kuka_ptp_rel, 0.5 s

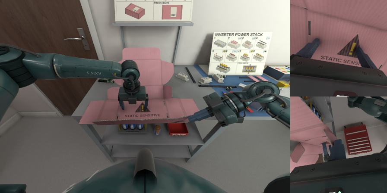R joints 19 69 -14 126 -65 73 -51, 336 -186 862, -1 76 -65, -100 -2 -1, 0. L joints 102 24 -104 103 -87 78 -100, 443 54 816, 10 0 -99, 3 -100 0, 105. Torso joints 247. Base. Head 0 42. Camera 111 0 1182, 75 0 -67, 0 -100 0

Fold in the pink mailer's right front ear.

R: PTP_REL {A1 16.13, A2 -13.76, A3 -11.57, A4 -5.73, A5 -9.02, A6 4.81, A7 8.94}
R: GRIP(0.4)
L: GRIP(105.4)
